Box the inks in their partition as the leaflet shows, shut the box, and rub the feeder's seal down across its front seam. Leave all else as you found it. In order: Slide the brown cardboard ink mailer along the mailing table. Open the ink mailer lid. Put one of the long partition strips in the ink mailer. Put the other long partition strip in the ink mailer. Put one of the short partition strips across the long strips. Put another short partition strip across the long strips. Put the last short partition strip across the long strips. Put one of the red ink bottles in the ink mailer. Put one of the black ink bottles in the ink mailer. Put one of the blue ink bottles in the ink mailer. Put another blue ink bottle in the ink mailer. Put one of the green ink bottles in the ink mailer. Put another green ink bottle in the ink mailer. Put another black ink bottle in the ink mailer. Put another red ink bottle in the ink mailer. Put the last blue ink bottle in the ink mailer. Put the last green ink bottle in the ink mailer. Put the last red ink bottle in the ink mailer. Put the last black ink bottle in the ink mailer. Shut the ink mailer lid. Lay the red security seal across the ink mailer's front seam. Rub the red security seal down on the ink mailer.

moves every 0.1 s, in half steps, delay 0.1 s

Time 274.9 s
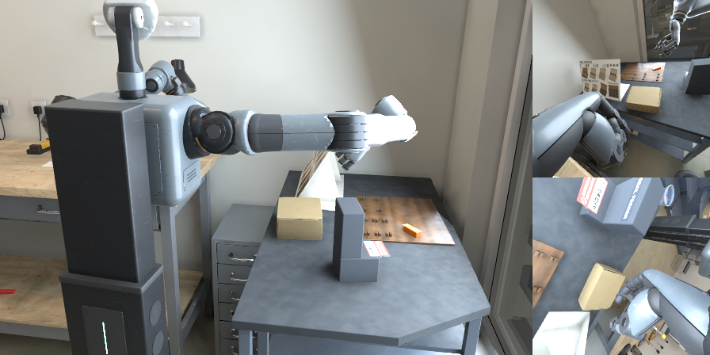C519 R570606614483545588435561456013t517526624i525567625m506544575r487541566e543566512 L446590633511595470421490439000t524456580i523453624m506456575r487460567e341586629

R575564388538494487500
R552572378529494486500
R531572372522494486500
R515570369518494485500
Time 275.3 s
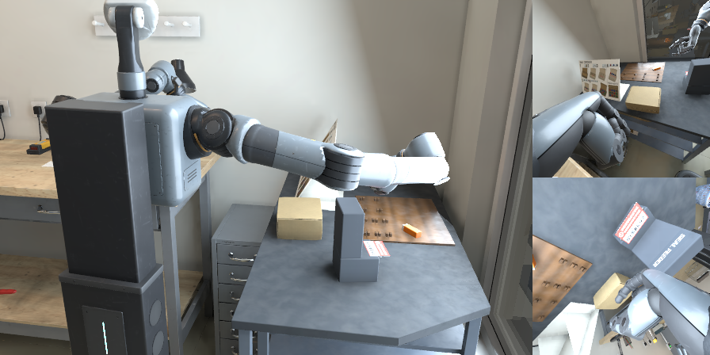C519 R586620587481521596444578472013t517526624i525567625m506544575r487541566e536579498 L446589633511595470421490439000t524456580i523453624m506456575r487460567e341586629

R504566367515492484500
R492562365514492485500
R484554376511494488500
R483538404507496489500
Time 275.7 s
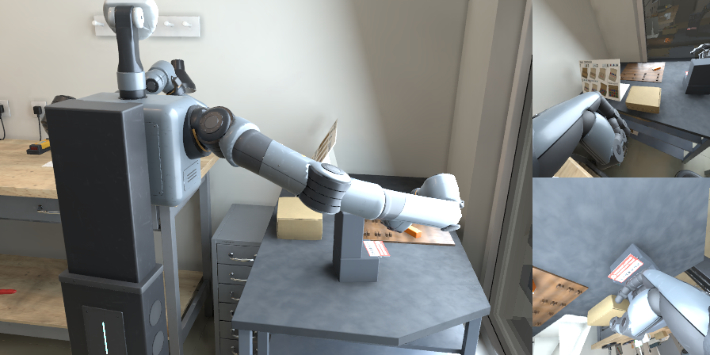C519 R585632561479514597453585477013t517526624i525567625m506544575r487541566e525584486 L446589633511595470421490439000t524456580i523453624m506456575r487460567e341586629

R487522439504496492500
R493510475
hold
R499500503
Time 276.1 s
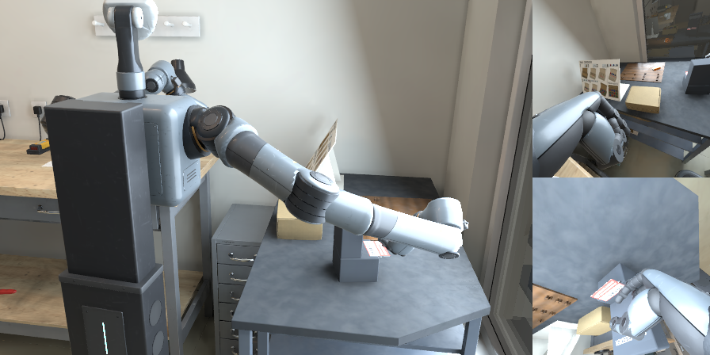C519 R583636550477512597458588479013t517526624i525567625m506544575r487541566e522585483 L446589633511595470421490439000t524456580i523453624m506456575r487460567e341586629

hold
hold
R500518494
R500538489
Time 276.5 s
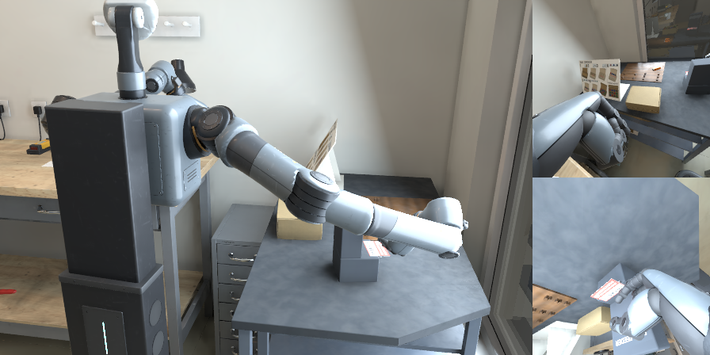C519 R583637550477512597457588479013t517526624i525567625m506544575r487541566e522585483 L446589633511595470421490439000t524456580i523453624m506456575r487460567e341586629

R502550487498502501500
R501556485
R500556489500502500500
R499550496500502500500
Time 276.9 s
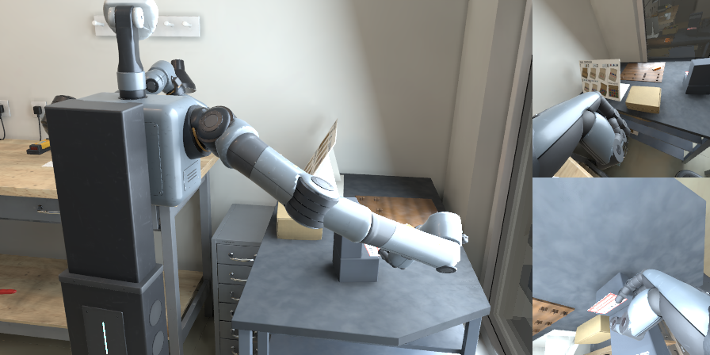C519 R584648547478513597457588478013t517526624i525567625m506544575r487541566e523590486 L446589633511595470421490439000t524456580i523453624m506456575r487460567e341586629

R495534510
R494518524
R495506527
R495500523
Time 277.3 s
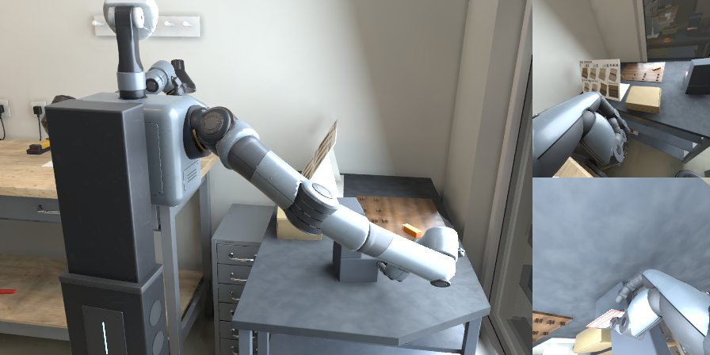C519 R583654550479513597457588479013t517526624i525567625m506544575r487541566e523593488 L446589633511595470421490439000t524456580i523453624m506456575r487460567e341586629

R498498513
R499500504
hold
Rt500504500i500498500
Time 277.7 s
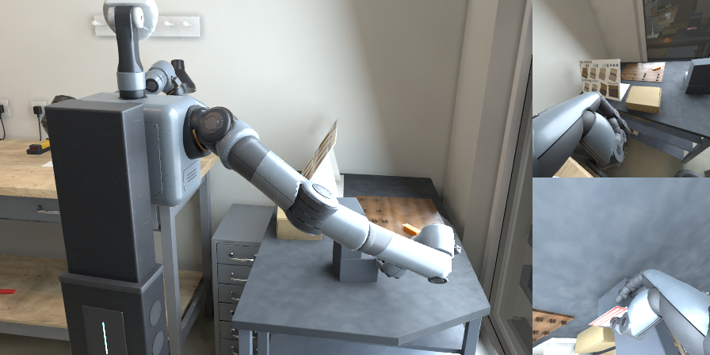C519 R582654552479513597457588479013t517526624i525567625m506544575r487541566e523593488 L446589633511595470421490439000t524456580i523453624m506456575r487460567e341586629

Rt500506500i500496500
Ri500496500
Rt500505500i500495500
Rt500504500i500495500
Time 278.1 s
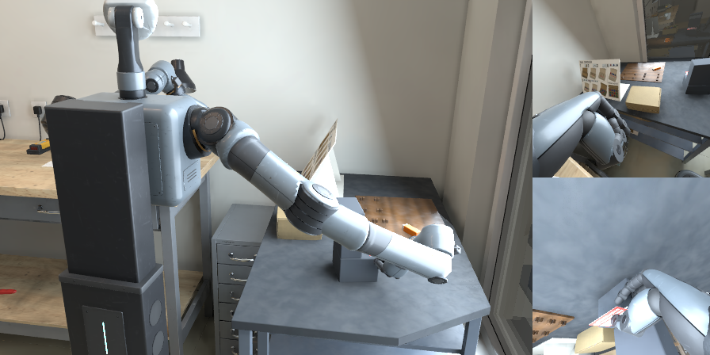C519 R582654552479513597457588479005t517532624i525563625m506544575r487541566e523593488 L446589633511595470421490439000t524456580i523453624m506456575r487460567e341586629

Rt500504500i500495500
Rt500504500i500495500
Rt500504500i500495500
Rt500505500i500495500
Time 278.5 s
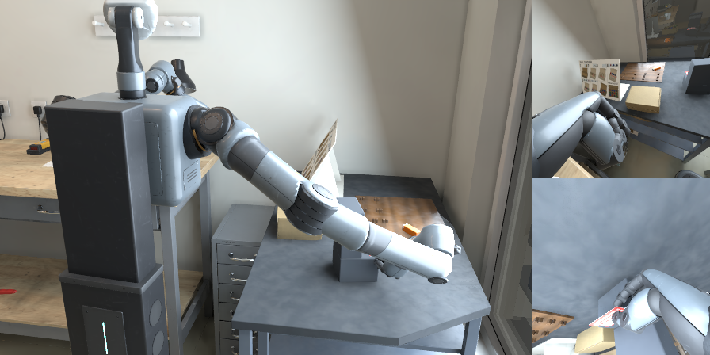C519 R582654552479513597457588479000t517537624i524556625m506544575r487541566e523593488 L446589633511595470421490439000t524456580i523453624m506456575r487460567e341586629

Rt500505500i500495500
Ri500496500
Rt500504498i499495498m500500499
R500498500t501508497i500491496m500500497r500500497
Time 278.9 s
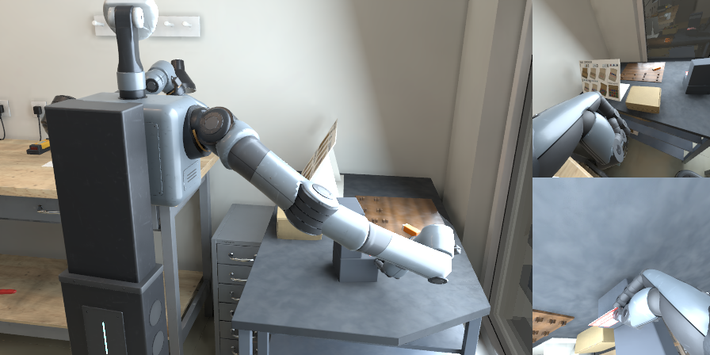C519 R582654552479513597457588479000t517540623i524552625m506544574r487541566e523593488 L446589633511595470421490439000t524456580i523453624m506456575r487460567e341586629

Rt501510496i499490495
Ri499491496m500500497r500500497
R499498498t502509497m500500497r500500497
R499496498m500500497r500500497
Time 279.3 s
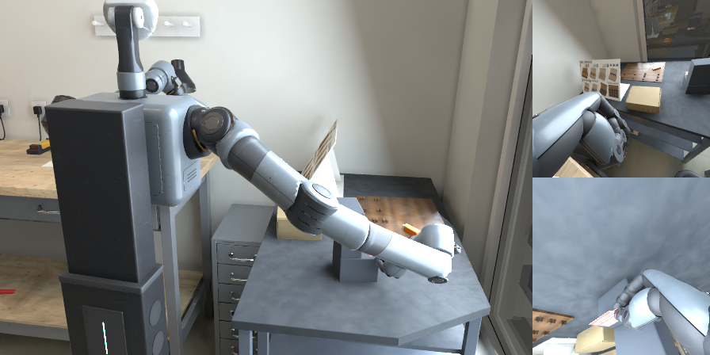C519 R582654552479513597457588479000t516542623i524551624m506544571r487541563e523593488 L446589633511595470421490439000t524456580i523453624m506456575r487460567e341586629

R499496498m500500497r500500497
R499496498m500500497r500500497
hold
Rt503508497m500500497r500501498
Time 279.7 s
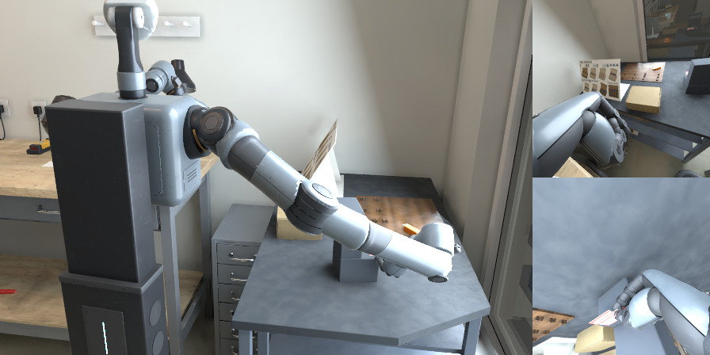C519 R582653552479513597457588479000t515542623i524551624m506544566r487541558e523593488 L446589633511595470421490439000t524456580i523453624m506456575r487460567e341586629

hold
hold
R500490500t503506498i499493497m500501498r500501499
R501480502t503505499i499494498
R501472504t503504499i499495498
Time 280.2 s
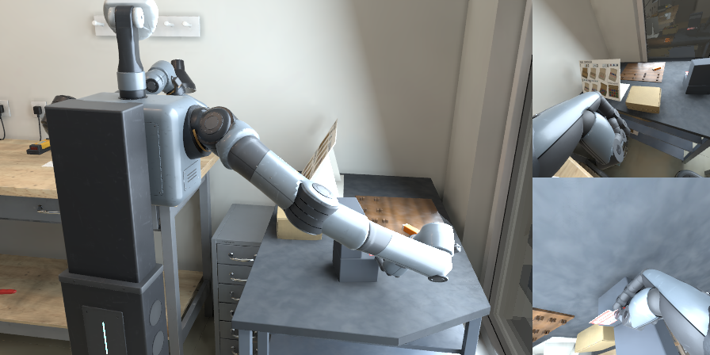C519 R582652553479513597457588479000t516542623i524552624m506545564r487542557e523592487 L446589633511595470421490439000t524456580i523453624m506456575r487460567e341586629

R501470504i499496498m500500501
R501468504t503502499m500500502r500500501
R502464506t503501500i499493498m500499503r500500502
R502458506t501501500i499491497r500499502
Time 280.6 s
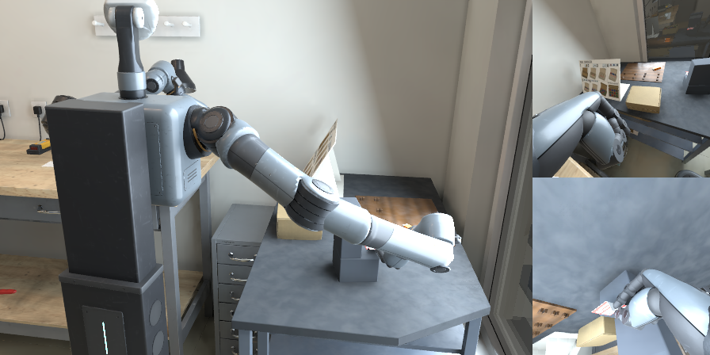C519 R583645555479513597457588479000t517543623i524554625m506544565r487542558e523589485 L446590633511595470421490439000t524456580i523453624m506456575r487460567e341586629

R501458510i500496499m500500502r500499502
R501458515
R503458514i500498499m500500502r500500501
R503460514r500500501
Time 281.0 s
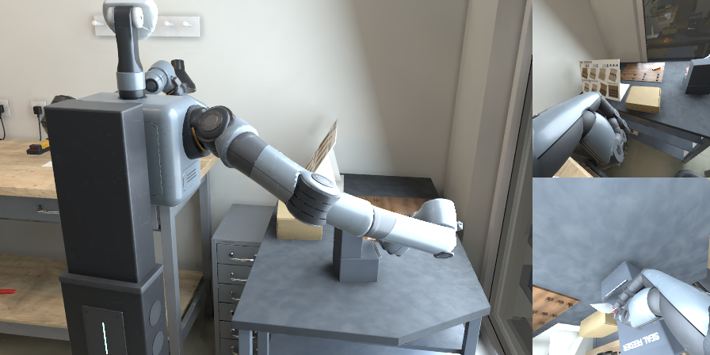C519 R583637556479513597457588479000t516541623i524553625m506544567r487541560e523585484 L446589633511595470421490439000t524456580i523453624m506456575r487460567e341586629

R502464512
R500478506
hold
R500500500
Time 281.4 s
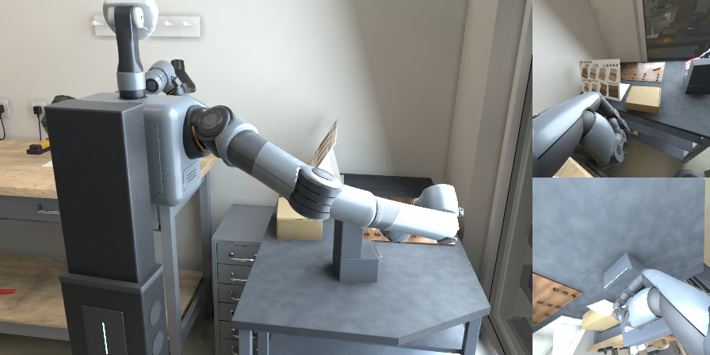C519 R583631558479513597457588479000t516542623i524553625m506544569r487541561e524583483 L446589633511595470421490439000t524456580i523453624m506456575r487460567e341586629

hold
hold
R507492513505502483500
R514482527511504464500
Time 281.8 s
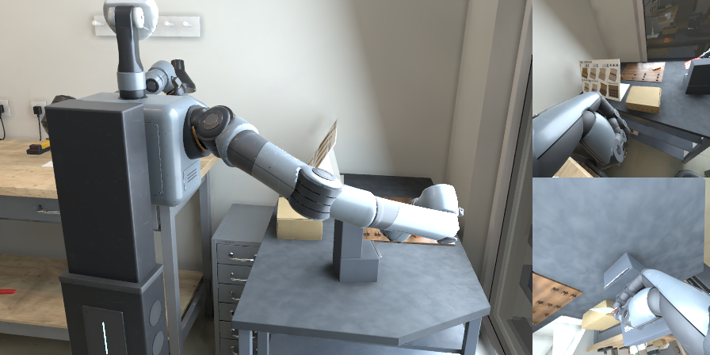C519 R584631560480513597461590480000t516542623i524553625m506544569r487541561e523583483 L446589633511595470421490439000t524456580i523453624m506456575r487460567e341586629

R513466542517506445500
R506452553521506433500
R493440558523504433500
R481434560525504438500
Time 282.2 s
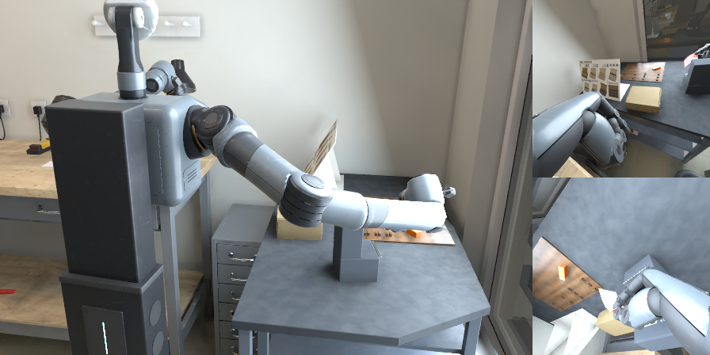C519 R585621570487506599504600495000t516542623i524553625m506544569r487541561e515587477 L446589633511595470421490439000t524456580i523453624m506456575r487460567e341586629

R468432560527504444500
R458434560528502448500
R444436558527502450500
R436438559526502455500
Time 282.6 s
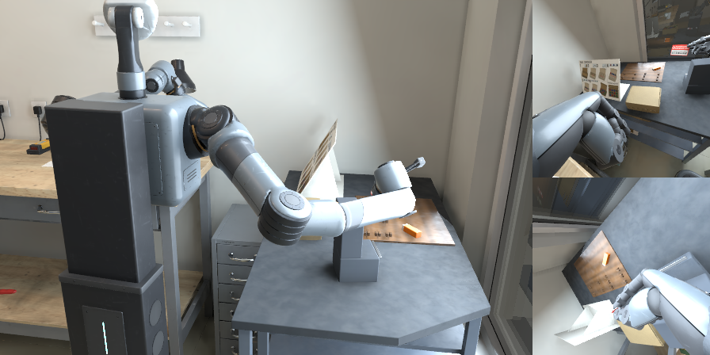C519 R576607583488491599543589513000t516542623i524553625m506544569r487541561e504596474 L446589633511595470421490439000t524456580i523453624m506456575r487460567e341586629

R426442556528502460500
R420446556530504466500
R415452554530504470500
R414456550529504475500
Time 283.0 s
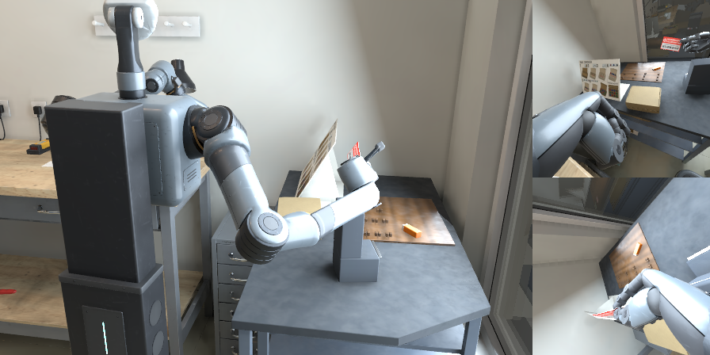C519 R562595594487476596563572527000t516542623i524553625m506544569r487541561e492608477 L446589633511595470421490439000t524456580i523453624m506456575r487460567e341586629

R412464546530506483500
R414470543528508488500 L501504502500498500500
R417480540526508495500 L512518509497492499500
R420492539526510501500e437534531 L526538518494484496500
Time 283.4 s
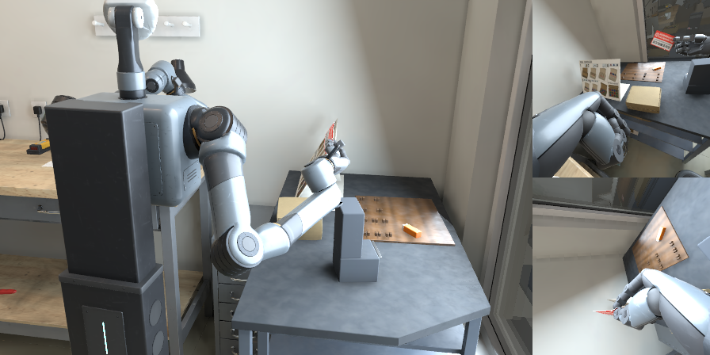C519 R543587603488458590573557537000t516542623i524553625m506544569r487541561e478618484 L446590633512595470422490438000t524456580i523453624m506456575r487460567e342587629

R429506538522514507500e452520521 L545566531491472493500
R435520538517514511500e465510515 L561590540488462491500
R440538540510516516500e506498500 L571604545488458489500
R445558541500518519500e522500503 L572608547488456489500
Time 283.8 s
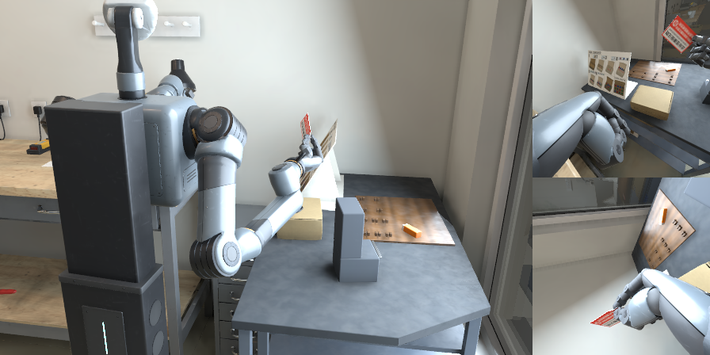C519 R526591613502444583573557536000t516542623i524553625m506544569r487541561e472620486 L459609642525591467440488421000t524456580i523453624m506456575r487460567e347596627

R445570541493516517500e517512517 L572610547488454489500
R445582543486516514500e504522530 L572612547487454488500
R442592546479516512500e509526537 L572612549487454488500
R442600546472516510500e511528543 L572610547488454489500
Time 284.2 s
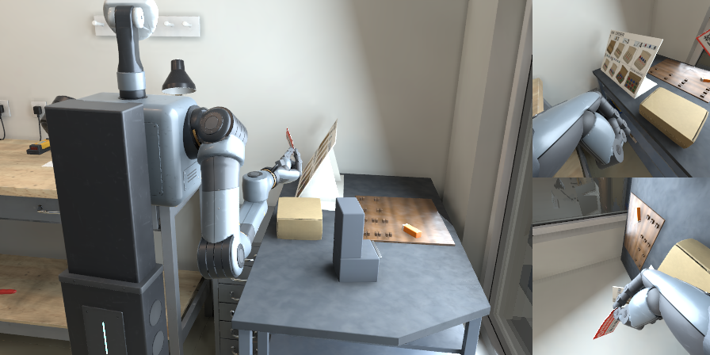C519 R516605621517451585571566524000t516542623i524553625m506544569r487541561e474624492 L473630651540586469464484408000t524456580i523453624m506456575r487460567e360608622

R445606541464514506500e517528547 L571608545488454489500
R446608538458512502500e521528554 L567600540488456491500
R448608533453512498500e510526558 L551578531491466493500
R451604528449512495500e512526564 L533552520495478493500
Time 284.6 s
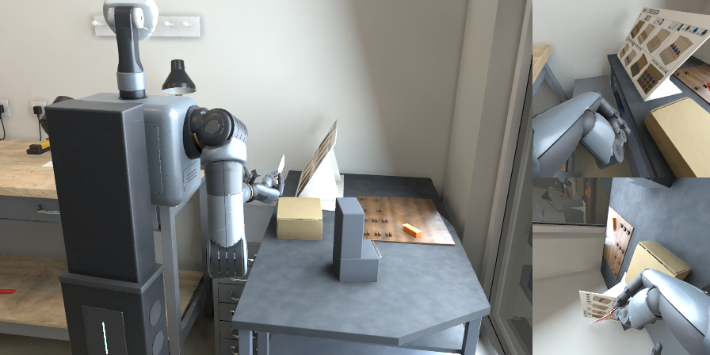C519 R504629630528476593570571497000t516542623i524553625m506544569r487541561e477630503 L488651660554581476492477403000t524456580i523453624m506456575r487460567e375615615

R452600521446512492500e520524567 L514526510499488496500
R459594515445510490500e513520567 L503508503
R471570508454508491500e509512556
R482546502468506492500e510508541
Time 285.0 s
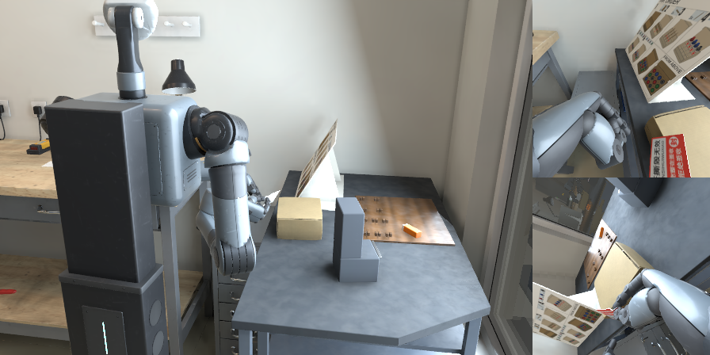C519 R495652634535511593574558466000t516542623i524553625m506544569r487541561e481634517 L490656662558579480499476403000t524456580i523453624m506456575r487460567e378615614

R491522499482504496500e507504521
hold
hold
hold
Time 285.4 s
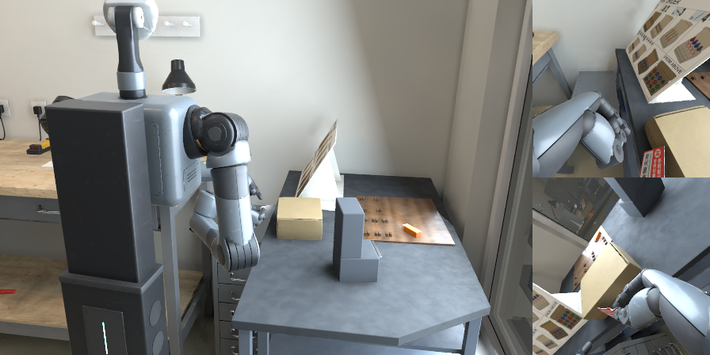C519 R494656633538520590574552457000t516542623i524553625m506544569r487541561e481635520 L490656662558579480499476403000t524456580i523453624m506456575r487460567e378616614

hold
hold
hold
hold
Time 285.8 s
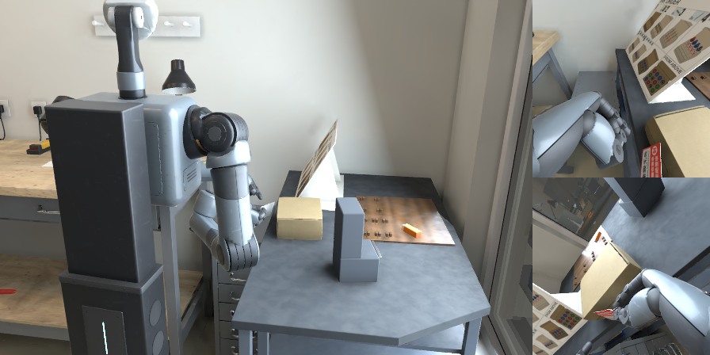C519 R494656633538520590574552457000t516542623i524553625m506544569r487541561e481635520 L490656662558579480499476403000t524456580i523453624m506456575r487460567e378616614

hold
hold
hold
hold
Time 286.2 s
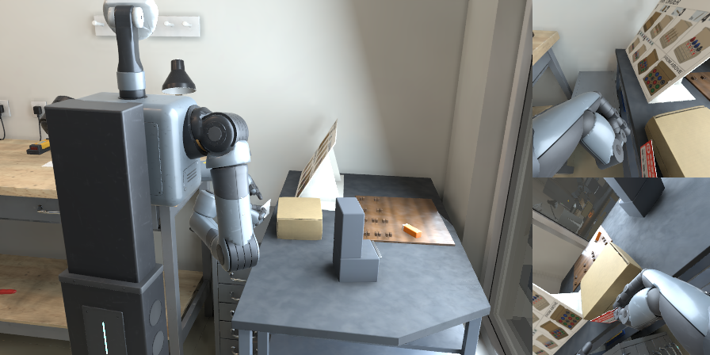C519 R494656633538520590574552457000t516542623i524553625m506544569r487541561e481635520 L490656662558579480499476403000t524456580i523453624m506456575r487460567e378616614

hold
L502500499e497492510
Le490472531
R500500500 L501500497e485454548
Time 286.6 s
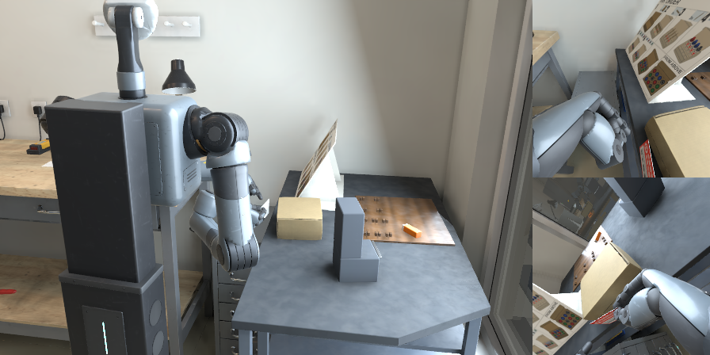C519 R494656633538520590574552457000t516542623i524553625m506544569r487541561e481635520 L491656662558579480499476403000t524456580i523453624m506456575r487460567e377613617

L501500497e486444552
L501500496e491440548
L501500497498502501500e498436543
R503504497499500498500 L502504495e504444535
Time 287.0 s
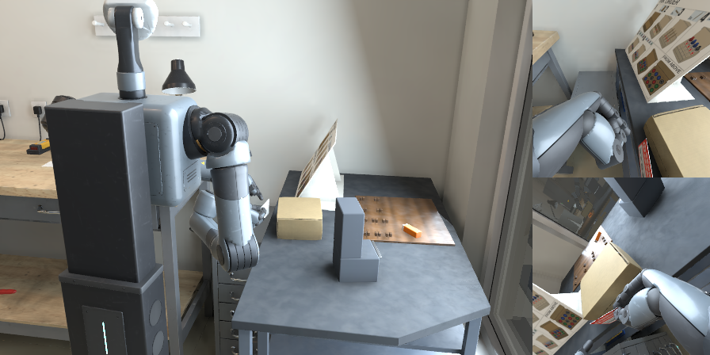C519 R494656633538520590574552457000t516542623i524553625m506544569r487541561e481635520 L491656662558579480499476403000t524456580i523453624m506456575r487460567e375600627

R510512492499502492500 L509514484e509476514
R515518488498502488500 L516524473500502500500e515504495
R519522487497502486500 L521528465
R521520488498502488500 L525528463500502500500
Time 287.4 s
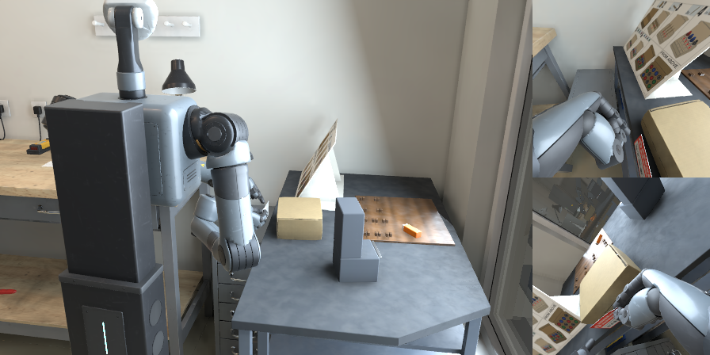C519 R497660631541518590577545456000t516542623i524553625m506544569r487541561e483634519 L494661658558579479498476403000t524456580i523453624m506456575r487460567e378599628

R519512493500502494500 L528528465
R514506497 L528524471
R506502500 L530516477e531498493
L527508482
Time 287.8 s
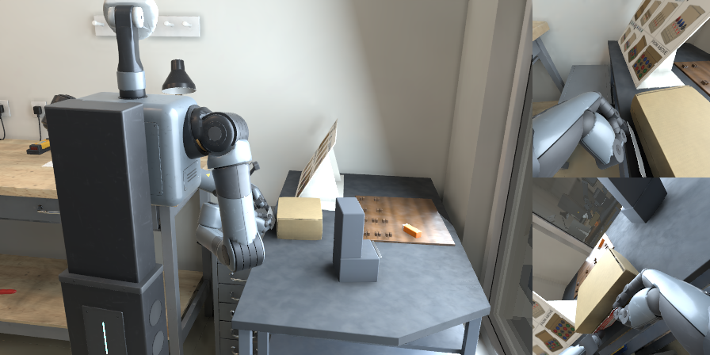C519 R500662630542517589578543455000t516542623i524553625m506544569r487541561e485634519 L500666651557579479497476403000t524456580i523453624m506456575r487460567e385601624

R503498501 L524504489
R504500505 L519502493
R504500505499500498500 L516500497
R504500505 L513500495
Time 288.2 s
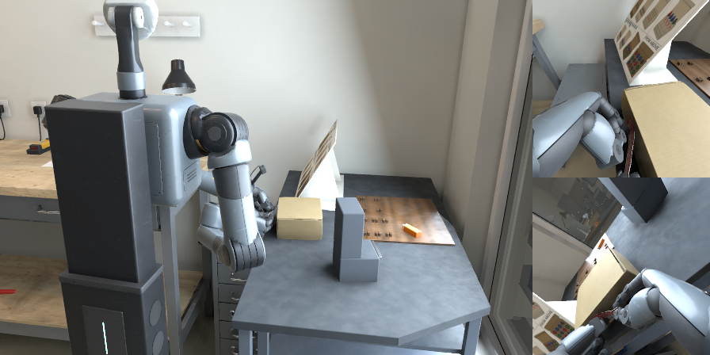C519 R500661631542517589578543455000t516542623i524553625m506544569r487541561e485634520 L504666650557579479498476403000t524456580i523453624m506456575r487460567e389601623

L509500497i500502499
R503500501
hold
L503498497
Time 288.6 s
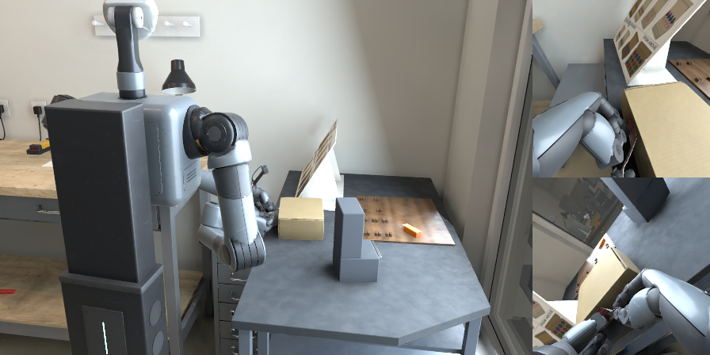C519 R501661632542517589579542455000t516542623i524553625m506544569r487541561e485634520 L505667650557579479498476403000t524456580i523454623m506456575r487460567e390601623

Li500500501
R502500499
Li500501500
Li500499500
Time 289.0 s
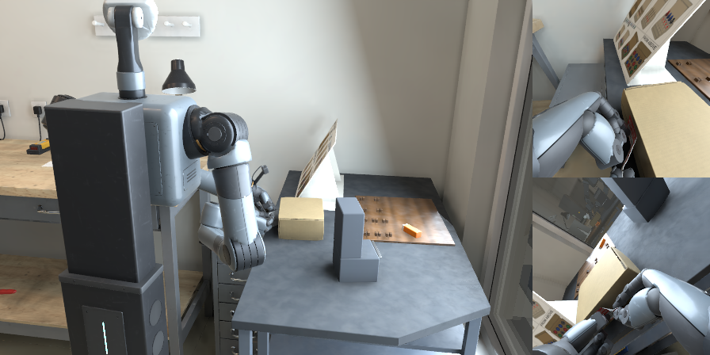C519 R501661632542517589579542455000t516542623i524553625m506544569r487541561e485634520 L505667649557579479497476403000t524456580i523453624m506456575r487460567e390601623

hold
hold
Li500498501
Li500497501
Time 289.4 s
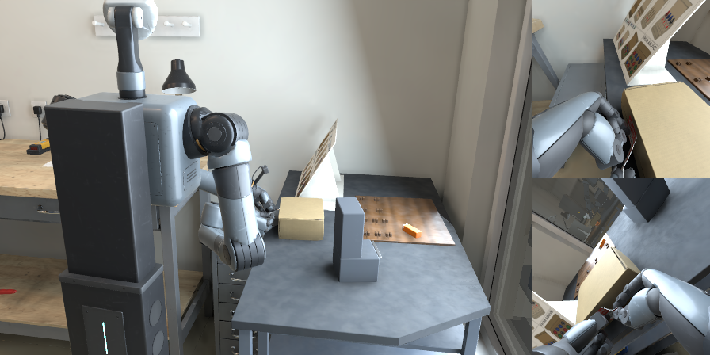C519 R501661632542517589579542455000t516542623i524553625m506544569r487541561e485634520 L505667649557579479497476403000t524456580i523453623m506456575r487460567e390601623

Li500498501
Li500500499
hold
Rt501504498r500500501 Li500502499
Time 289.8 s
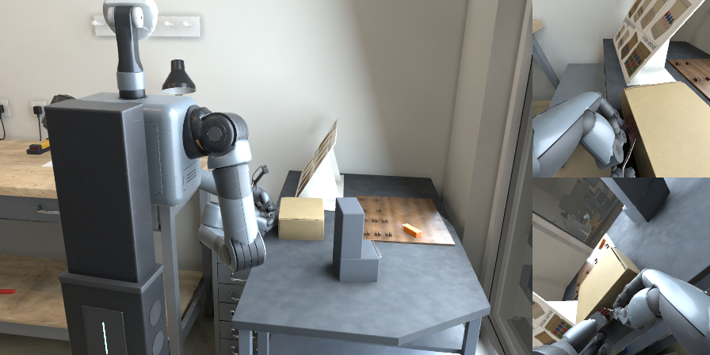C519 R501661632542517589579542455000t516542623i524553625m506544569r487541561e485634520 L505666649557579479497476403000t524456580i523453624m506456575r487460567e390601623

Rt501509497i499493498 Li500501500e503486508
Rt502514494i499488495m500500499r500500499 L501500497i500495502e507474514
Rt502515494i499486494m500500497r500500497 Li500498501e508470516
Rt502506498i500493497m500500499r500500499 Li500498500
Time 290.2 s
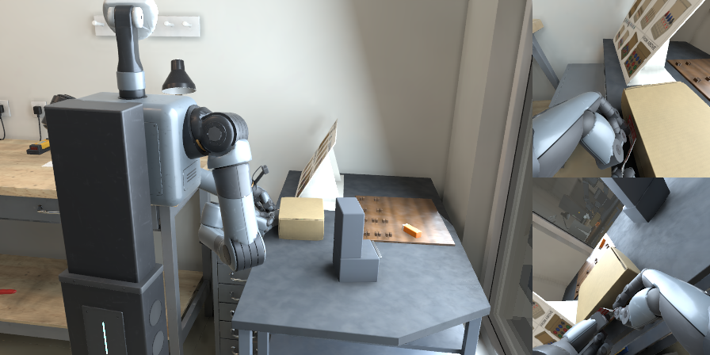C519 R501661632542517589579542455000t515544622i524553625m506544568r487541561e485634520 L505666649558579479497476403000t524456580i524453624m506456575r487460567e391597625

R498498501t501498501i500501500m500500501r500500501 Li500499500
R497496503t502496501i500502500r500500502 Li500500499
R497496503t502496501i500503500 Li500504499
R499496503t501496500i500503500 Li500505498
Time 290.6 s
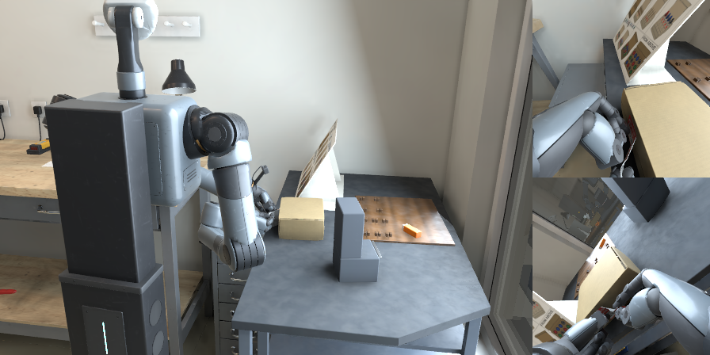C519 R501661632542517589579542455000t516542622i524555625m506544568r487541561e485635521 L505666649558579479497476403000t524456580i524453623m506456575r487460567e391597625

R499496503t500496500i500503500 L501500497i500501500
R499496503t500489501i501509500m500500503r500499502 Li500503499
R496496501t500486501i501514499m500500505r500499504 Li500503499
R494496500i501513499m500500505r500499504 Li500505498
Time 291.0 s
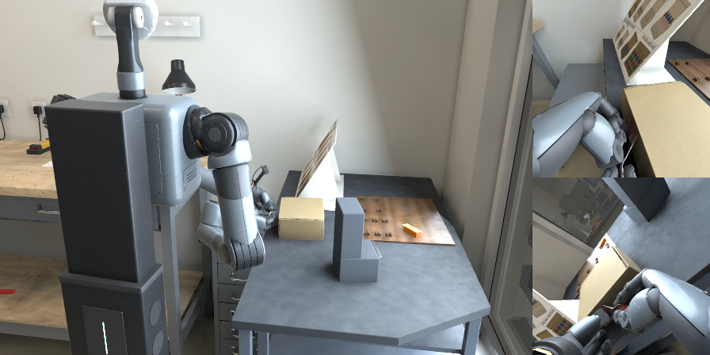C519 R500660633542517589579542455006t516532623i525564625m506544571r487540563e485635521 L505666649558579479497476403000t524456580i523457622m506456575r487460567e392597625

Ri501510499r500500503 Li500505497
R497498499t501497500m500500502r500500502 L500500500i500502499
Ri500502500 Li500496502
R499500498i500499501 Li501494503
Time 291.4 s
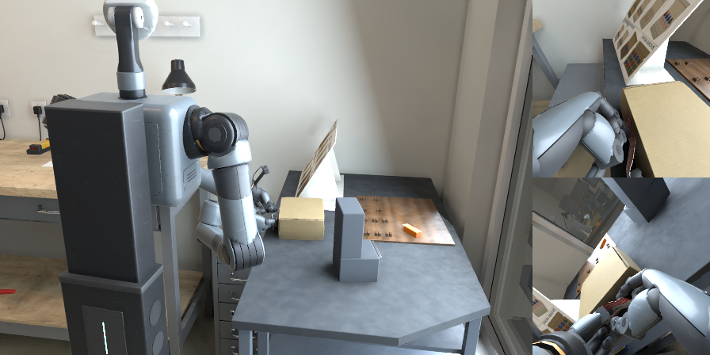C519 R500660633542517589579542455017t517525623i526574624m506544574r487540566e484635521 L506666649558579479497476403000t524456580i523459621m506456575r487460567e392597625

R501500496i500497501 Li500494503
Ri500496501
Ri500496500 L502500499
Ri500496500 Li500498501
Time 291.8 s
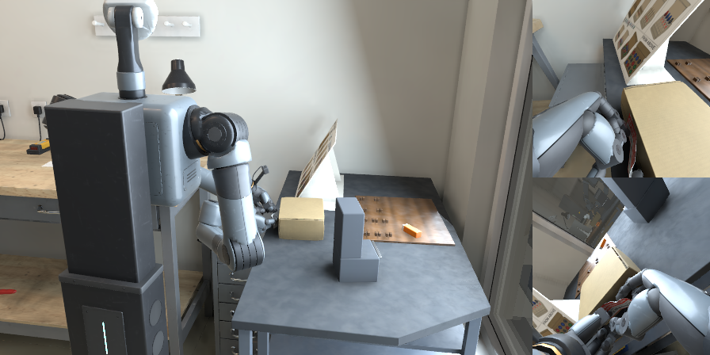C519 R500660632542517589579542455016t517525623i526571625m506544575r487540566e485635520 L505666649558579479497476403000t524456580i523454624m506456575r487460567e391597625

R499500498i500496500
hold
R501498497i500497500 L501500497
Ri500498500
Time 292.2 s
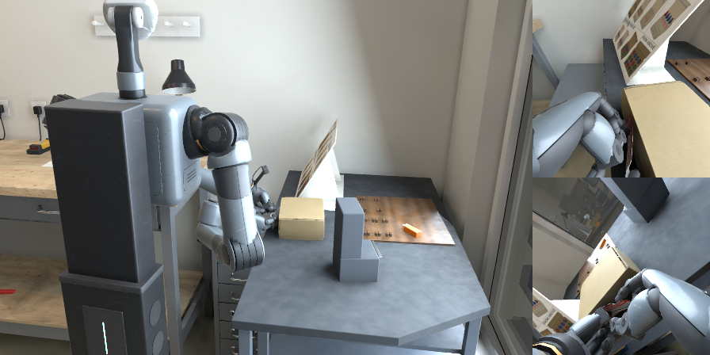C519 R500660632542517589579542455014t517525623i525568625m506544575r487540566e485635520 L505666649558579479497476403000t524456580i524453624m506456575r487460567e392597625

L502500499i500499500
R499500498 L502500499
hold
R499500498
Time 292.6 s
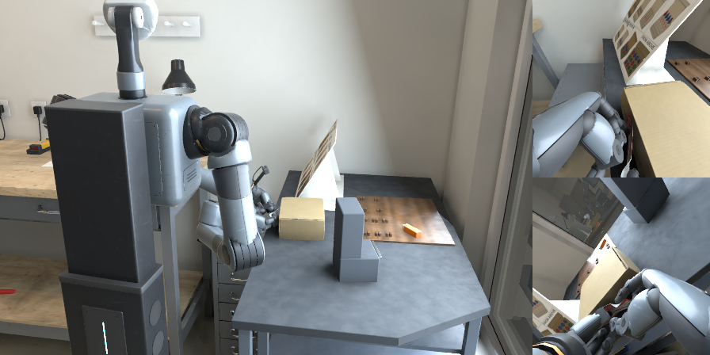C519 R500660632542517589579542455014t517525623i525567625m506544575r487540566e485635520 L506666649558579479497476403000t524456581i523453624m506456575r487460567e392597625

R501500496 Li500498501
Ri500500499
hold
L501500497i500499500
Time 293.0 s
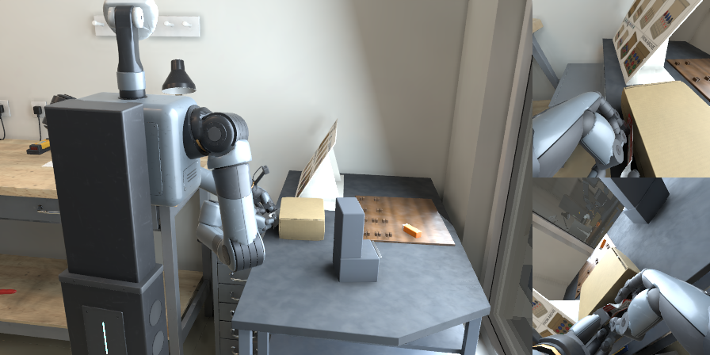C519 R500660631542517589579542455014t517525623i525567625m506544575r487540566e485634520 L506666649558579479497476403000t524456580i524452624m506456575r487460567e392597625

R499500496
hold
R501500496
hold
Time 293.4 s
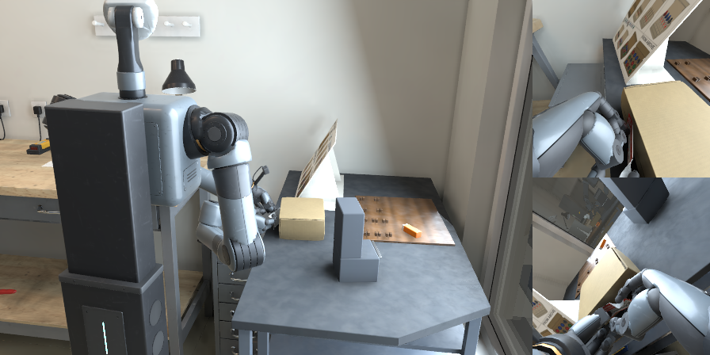C519 R500660631542517589579542455014t517525623i525567625m506544575r487540566e485634519 L506666649558579479497476403000t524456581i523453624m506456575r487460567e392597625

Li500498501
R499498496 L502498499
hold
Ri500501500 Li500499500
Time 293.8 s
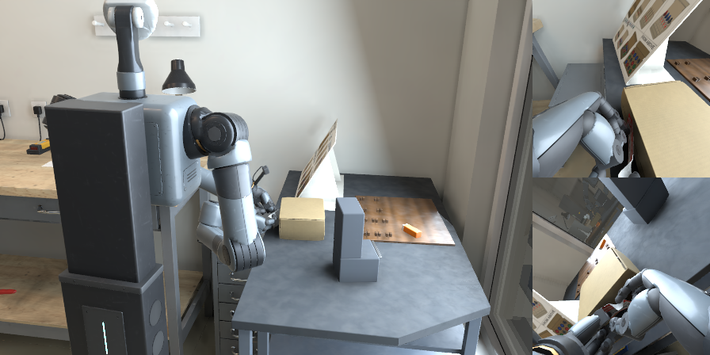C519 R500660631542517589579542455014t517525623i525567624m506544575r487540566e485634519 L506666649557579479497476403000t524456580i524452624m506456575r487460567e392597625

R502500499 L502500499i500501500
R501500497
L501500497
Li500501500
